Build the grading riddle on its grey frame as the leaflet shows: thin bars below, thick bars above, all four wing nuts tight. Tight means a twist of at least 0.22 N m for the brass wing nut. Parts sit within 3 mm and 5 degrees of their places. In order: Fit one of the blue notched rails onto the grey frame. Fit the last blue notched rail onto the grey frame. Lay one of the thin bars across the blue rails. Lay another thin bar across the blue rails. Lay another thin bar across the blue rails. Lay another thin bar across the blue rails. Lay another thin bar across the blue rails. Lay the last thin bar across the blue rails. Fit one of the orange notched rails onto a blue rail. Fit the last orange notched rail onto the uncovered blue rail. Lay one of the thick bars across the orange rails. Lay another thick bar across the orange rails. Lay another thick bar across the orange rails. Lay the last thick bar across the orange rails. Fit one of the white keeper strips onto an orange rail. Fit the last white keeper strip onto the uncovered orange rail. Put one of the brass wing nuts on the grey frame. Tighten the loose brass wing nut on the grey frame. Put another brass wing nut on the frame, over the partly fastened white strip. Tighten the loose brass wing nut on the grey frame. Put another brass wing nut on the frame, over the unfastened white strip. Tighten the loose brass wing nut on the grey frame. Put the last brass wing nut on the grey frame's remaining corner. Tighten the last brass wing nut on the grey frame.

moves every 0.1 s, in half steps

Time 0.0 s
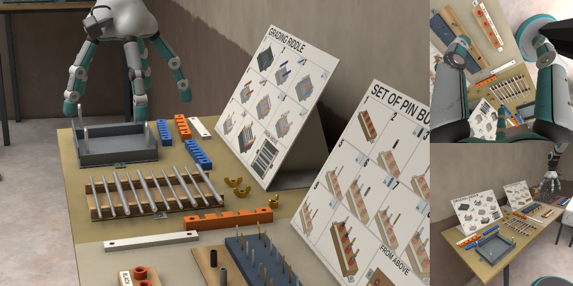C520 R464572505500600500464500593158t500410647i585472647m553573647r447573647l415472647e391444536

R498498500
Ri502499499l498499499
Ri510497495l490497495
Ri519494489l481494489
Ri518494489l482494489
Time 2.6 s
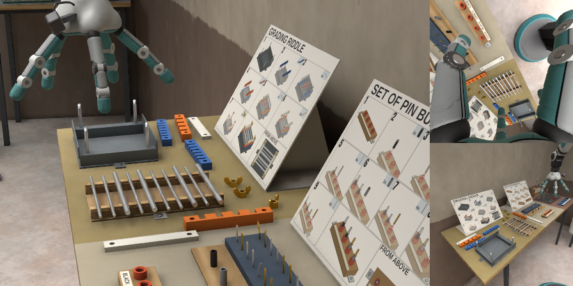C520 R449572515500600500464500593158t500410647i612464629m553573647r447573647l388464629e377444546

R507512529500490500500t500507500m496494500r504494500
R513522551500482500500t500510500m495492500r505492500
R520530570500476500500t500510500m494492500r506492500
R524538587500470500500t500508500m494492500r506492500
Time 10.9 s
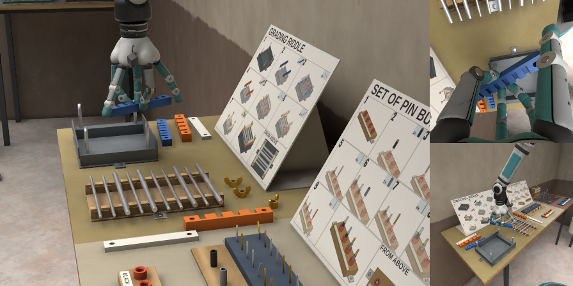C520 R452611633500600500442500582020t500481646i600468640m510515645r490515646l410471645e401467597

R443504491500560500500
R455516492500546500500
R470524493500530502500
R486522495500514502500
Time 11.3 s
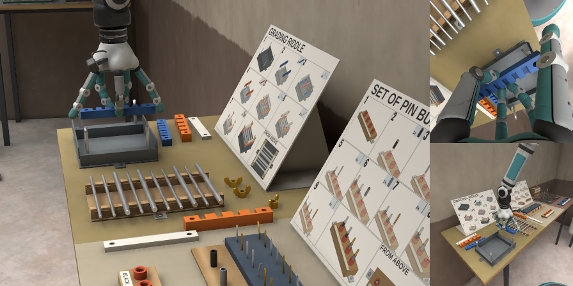C520 R443614631500600500474500597020t500481646i600468640m510515645r490515646l410471645e398466598

R496514498t500520488m495485491r505485491
R498504498
hold
hold
hold
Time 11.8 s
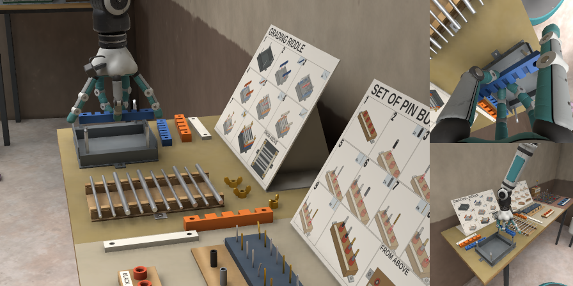C520 R442616631499600500475500597020t500481646i600468640m510515645r490515645l410471645e399467599

R498506498498498498500
R496514500494498497500
R496516500m496485492
R498510498
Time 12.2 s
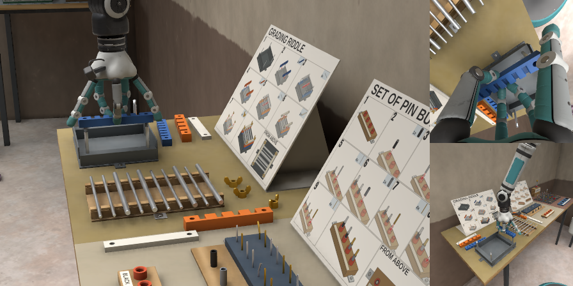C520 R442619631500600497475503597020t500481646i600468640m510515645r490515645l410471645e400469601

R500506496500500498500
R500506498r504484492
R498504498
hold
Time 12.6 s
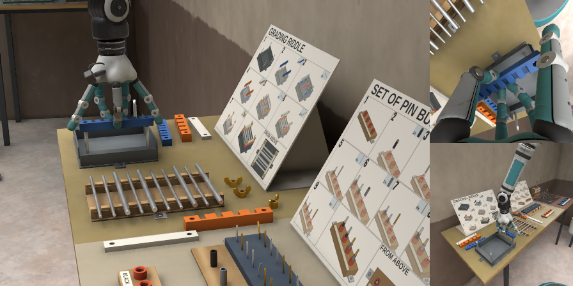C520 R442621631501600497475503597020t500481646i600468640m510515645r490515645l410471645e400470601

hold
hold
R498508498
R498520498
R500526498
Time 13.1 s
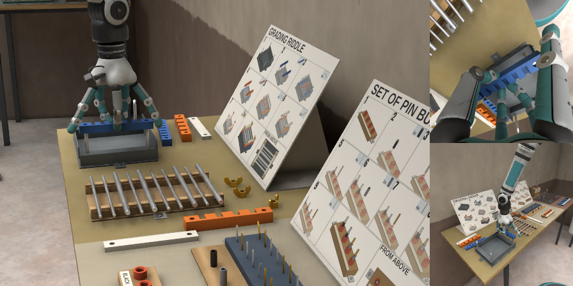C520 R442623631501600497475503597021t500481646i600468640m510515645r490515646l410471645e401471602

R498528498
R498530496
R498528498m497484492r504484491
R498526498
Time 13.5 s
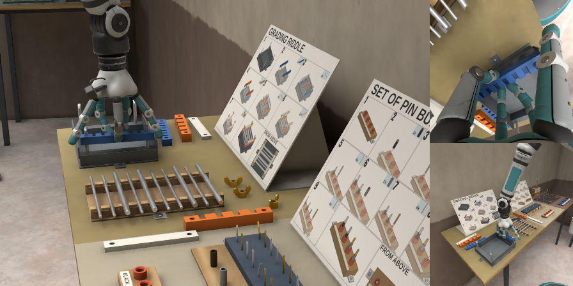C520 R442629631501600497475503597021t500481646i600468640m510515645r490515646l410471645e404476604

R500524498
R500520496
R498512496
R498504498
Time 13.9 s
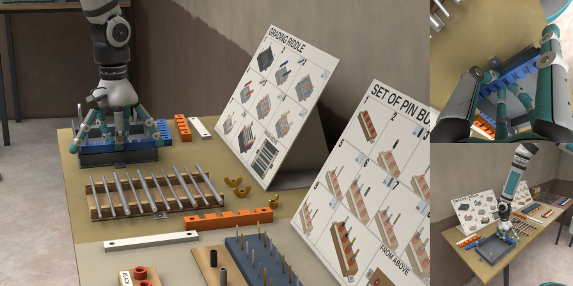C520 R442634631501600497475503597021t500481646i600468640m510515645r490514645l410471645e406480605

R498500498
hold
hold
Rt500511494m498492496r502492496
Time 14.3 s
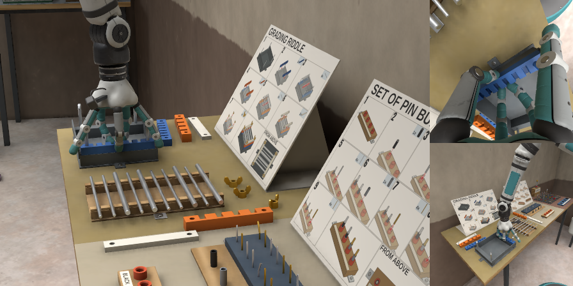C520 R442634631501600497475503597020t500481646i600468640m510515645r490514645l410471645e406480606

Rt500501500m500499500r500499500
Rt500499500m500501500r500501500
Rm501501500r499501500
Rt500500499
Rt500500499m501500500r499500500
Rt500497500m503502500r498502500
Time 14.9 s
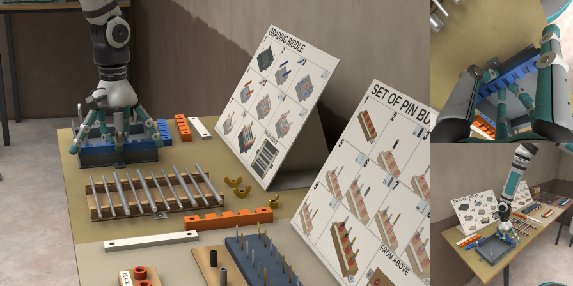C520 R442634631501600497475503597025t500478646i600468640m511517646r489516646l410471645e406480606

Rt500497500r497502500
Rt500498500
Ri505498496m501501500r499502500l491497495
R500490498i507498495m501501500r499502500l487496492
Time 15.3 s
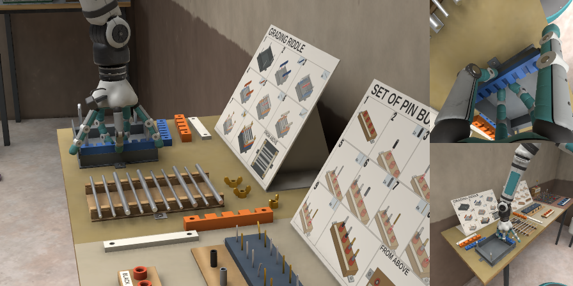C520 R442634631501600497475503597031t500475646i600467640m513518646r487518646l409471645e406480606

R500478498i507498495m501501501r499501501l487496492
R498458498i507498494m501501501r499501501l488496491
R496438498i505498495m501501501l489496491
R498430498
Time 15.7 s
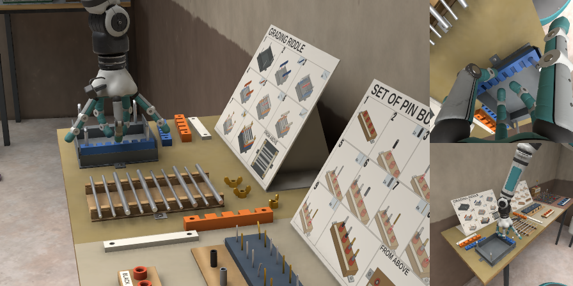C520 R442626631501600497475503597033t500475646i607465634m515520647r486520647l393465634e403474603

R498436498i503499498l495498495
R500450498502500502500
R500466498506500503500i504499497
R500480496i504499496
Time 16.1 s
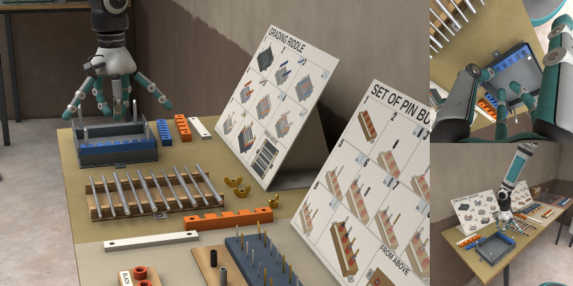C520 R442616631501600499475501597033t500475646i610464632m515520647r486520647l388464629e398467599

Ri503499497
Ri503499497
hold
hold
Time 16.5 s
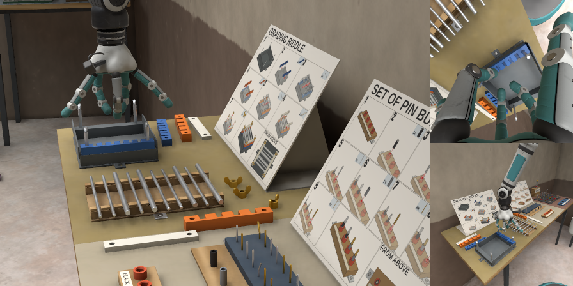C520 R442615631500600500475500597033t500475646i611464631m515520647r486520647l388463629e398466598

B500504500
B502514500
B504528500
B506542500
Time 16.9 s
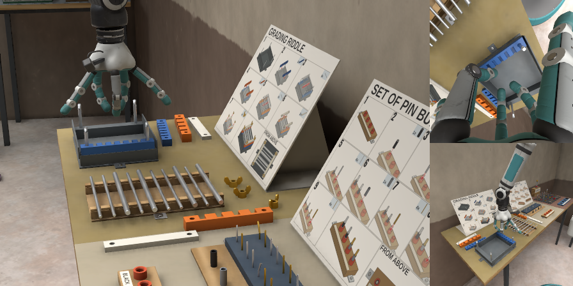C520 R441615636500600500475500597033t500475646i611464631m515520647r486520647l388463629e397466604

B507553501
B507558501
B507558500
B507554500
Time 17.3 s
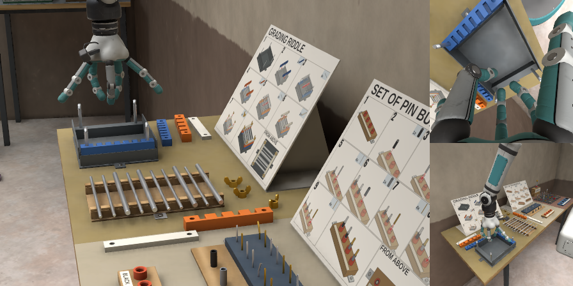C520 R434615663500600499474501597033t500475646i611464631m515520647r486520647l388463629e391466627

B506546501
B505535501
B503520500
hold
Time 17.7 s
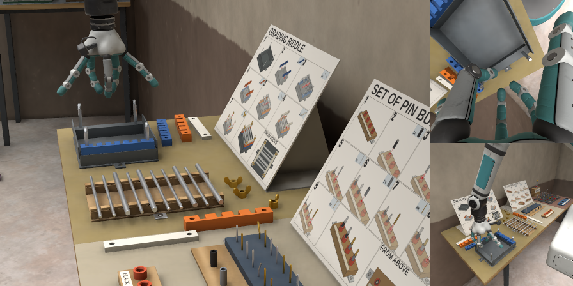C520 R431615676500600499474501597033t500475646i611464631m515520647r486520647l388463629e387466642

hold
hold
hold
hold
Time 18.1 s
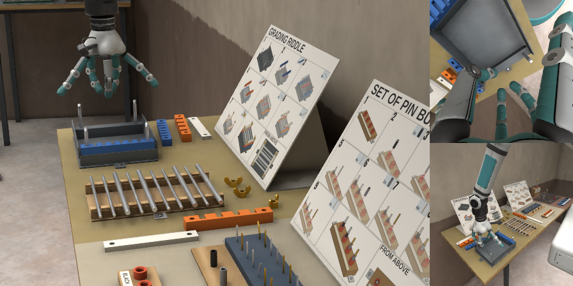C520 R431615675500600500474500597033t500475646i611464631m515520647r486520647l388463629e387466642

hold
hold
hold
hold
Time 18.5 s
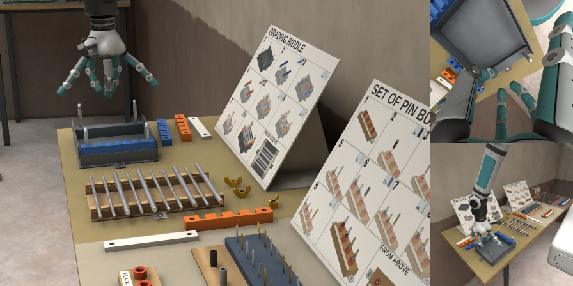C520 R431615675500600500474500597033t500475646i611464631m515520647r486520647l388463629e387466642

R498498498
R500498498t500501500i502499498m499499500r501499500
R508498497500508502500t500504500m497496500r503496500
R518498496502520504500t500507500
R533500495503538508500t500504500m497496500r503496500
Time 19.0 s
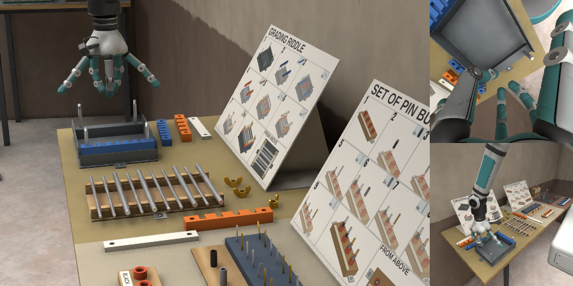C520 R433615675499600500481500598026t500479646i613463629m513517647r488517647l388463629e389467642

R549500493503552512500t500504500m496496500r503496500
R561500492505564514500t500504500m497496500r503496500
R567500492509572515500t500502499m498498498r502498498
R567500490511576515500t500512494i498501502m493490494r507490494l501500501
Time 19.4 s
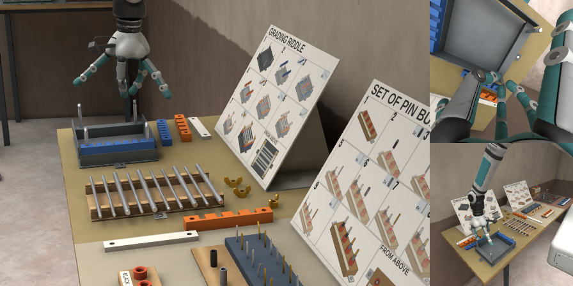C520 R445615674490599506526497596016t500484646i613463629m509513647r491513646l388463629e397473638

R569500490513576515500t500502500i500501500m499499500r501499500l499500500
R569500490515574511500t500507497i499501501m496494497r504494497l500500501
R569500490517574508500t500514491i497501503m491488491r509488491l505502504
R567500490518574506500t500498501i502499498m500501500r500501500l501500501
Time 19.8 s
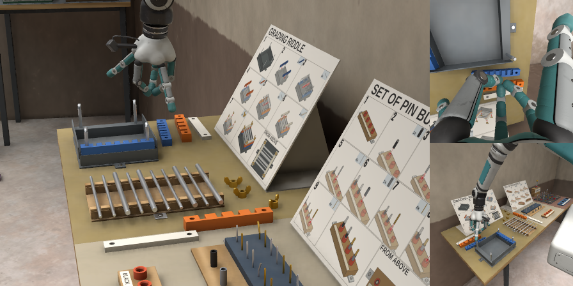C520 R460616673489597523574493567000t500494641i610465632m506506643r494506643l389464630e404479632

R567500490520574504500t500492506m502506504r498506504l499500499
R565502490520574502500t500492505r498506504
R565500492518574498500i503499497
R565500492518574496500l498499498
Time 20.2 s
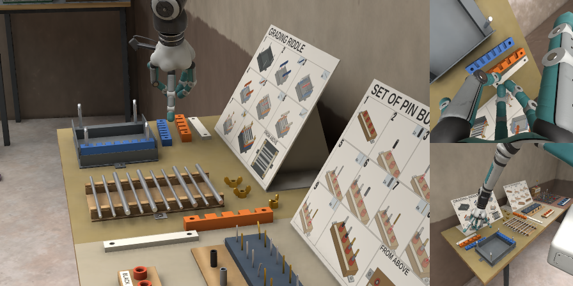C520 R475616672504592538598489517011t500486646i611464631m508511647r492511646l390464632e408481627

R565502492519574494500
R561502494517570492500
R557500495513566489500l499500499
R549498497511556489500
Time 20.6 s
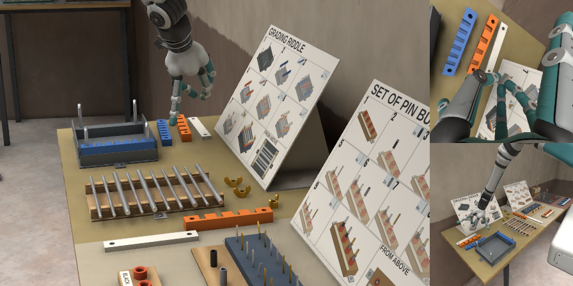C520 R489616671529587540592485465012t500486646i611464631m508511647r492511647l387463629e409483626

R536500497509544491500
R524500498505530492500l498499498
R514500497503520494500
R506498497500510496500l498499498
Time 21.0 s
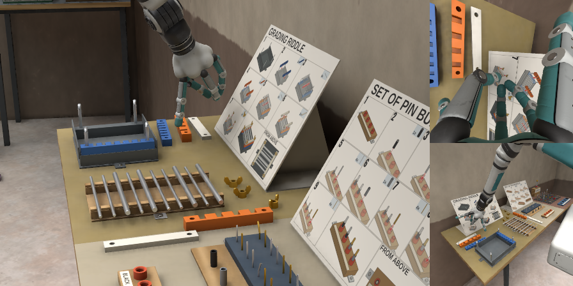C520 R496617671543583535580483442012t500486646i611464631m508511647r492511647l388463630e409484628

hold
R500496500
hold
hold
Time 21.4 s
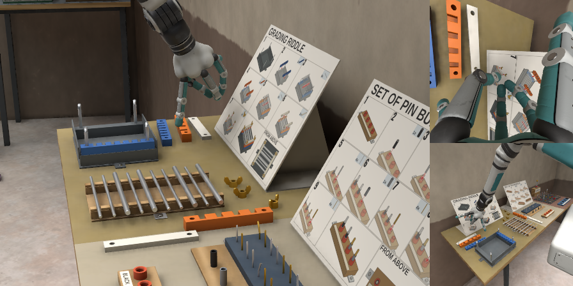C520 R496617671544583534579483441012t500486646i611464631m508511647r492511647l387463629e409484629

hold
hold
R486508505500504500500
R477518510500510500500
R473524512500512500500
